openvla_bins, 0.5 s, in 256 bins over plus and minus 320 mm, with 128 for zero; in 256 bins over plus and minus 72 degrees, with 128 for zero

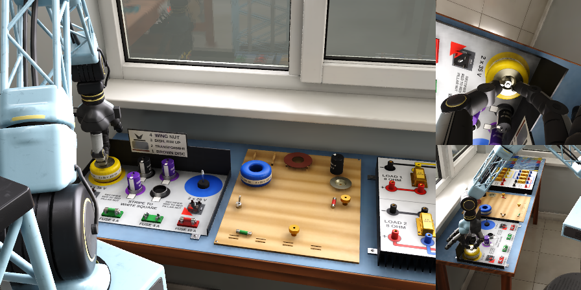R -323 29 1465, 3 84 55, -4 -54 84, 20, tips 0 -22 176, 30 123 158, 0 21 178, -30 124 158. Base. Camera 841, -4 -85 -52

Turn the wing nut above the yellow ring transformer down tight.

128 128 128 129 130 129 0 128 138 122 128 123 132 128 113 118 128 123 132 128 128 128
